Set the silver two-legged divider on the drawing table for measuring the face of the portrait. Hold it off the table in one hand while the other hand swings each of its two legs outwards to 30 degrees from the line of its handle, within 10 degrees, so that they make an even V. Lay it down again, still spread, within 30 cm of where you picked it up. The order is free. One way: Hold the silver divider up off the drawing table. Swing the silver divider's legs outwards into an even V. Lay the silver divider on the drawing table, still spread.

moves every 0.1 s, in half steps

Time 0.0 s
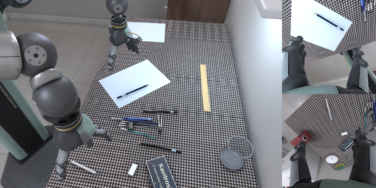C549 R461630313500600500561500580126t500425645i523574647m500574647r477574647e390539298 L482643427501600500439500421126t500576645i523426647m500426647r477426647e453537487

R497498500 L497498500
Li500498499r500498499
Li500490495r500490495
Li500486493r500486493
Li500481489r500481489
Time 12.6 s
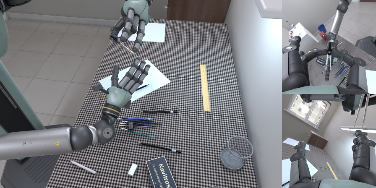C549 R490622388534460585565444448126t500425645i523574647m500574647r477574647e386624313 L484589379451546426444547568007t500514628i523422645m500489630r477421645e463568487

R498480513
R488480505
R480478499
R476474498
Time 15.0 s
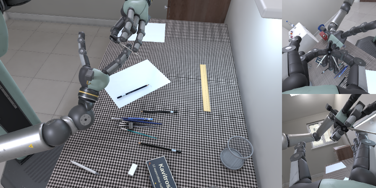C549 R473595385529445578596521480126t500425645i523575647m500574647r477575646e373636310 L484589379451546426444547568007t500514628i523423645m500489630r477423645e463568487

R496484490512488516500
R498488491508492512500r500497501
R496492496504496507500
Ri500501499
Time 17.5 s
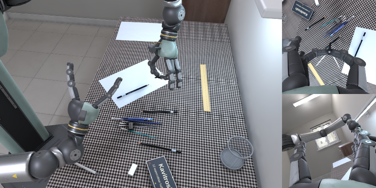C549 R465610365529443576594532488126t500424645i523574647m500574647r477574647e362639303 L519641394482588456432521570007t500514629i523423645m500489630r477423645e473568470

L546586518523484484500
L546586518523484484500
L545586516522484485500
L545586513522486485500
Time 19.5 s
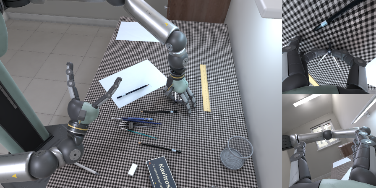C549 R465610365529443576594531488126t500424645i523574647m500574647r477574647e362639303 L541687402507599489421513560010t500516629i523422645m500487631r477421644e479583447

L496504498505500509500t500501500m500500499
L496496498t500503500m500498499r500502501
L496486501t500507501i500493497m500493499r500492497
L496470501t500506500i500490495r500485492
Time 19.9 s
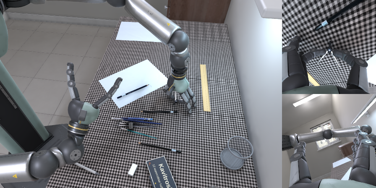C549 R465610365529443576594532488126t500424645i523574647m500574647r477574647e362639303 L541686402505599490420510560015t500518629i523421645m500485630r477420644e479583445

L496452498t500503500i500483490r500482490
L494436500i500485490m500498501r500487491
L494426500i500487491r500490493
L497426500i500491493
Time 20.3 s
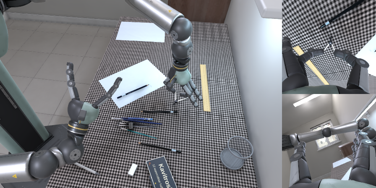C549 R465610365529443576594532488126t500424645i523574647m500574647r477574647e362639303 L541674402504599491420509560023t500521629i523403634m500480631r477403634e479577448

L497430500
L497440500r500496496
L496452498r500496496
L496472498
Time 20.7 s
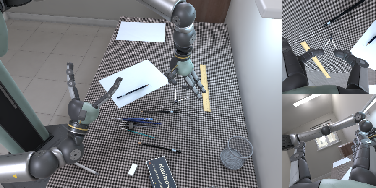C549 R465610365529443576594532488126t500424645i523574647m500574647r477574647e362639303 L541661402504600491420509560024t500521629i523398630m500480631r477401632e479571450

Lr500498498
hold
L497498500
hold
Lr500497498
hold
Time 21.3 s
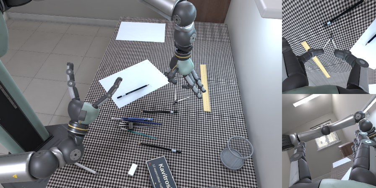C549 R465610365529443576594532488126t500424645i523574647m500574647r477574647e362639303 L541660402504600491420508560024t500521629i523398630m500480631r477402633e479571450

Lr500496496
Lr500497497
hold
hold
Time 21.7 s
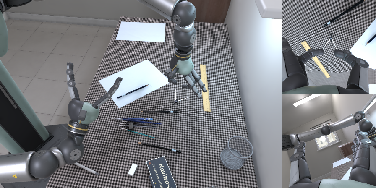C549 R465610365529443576594532488126t500424645i523574647m500574647r477574647e362639303 L541660402504600491420508560024t500521629i523398630m500480631r477398629e479571450

hold
hold
hold
hold
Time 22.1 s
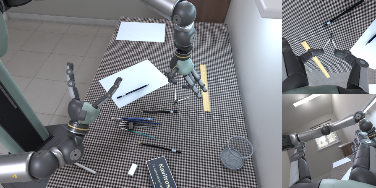C549 R465610365529443576594532488126t500424645i523574647m500574647r477574647e362639303 L541660402504600491420508560024t500521629i523398630m500480631r477398629e479571449

hold
hold
hold
hold
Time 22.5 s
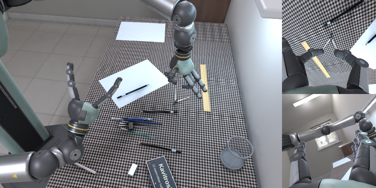C549 R465610365529443576594532488126t500424645i523574647m500574647r477574647e362639303 L541660402504600491420508560024t500521629i523398630m500480631r477398629e479571449

done
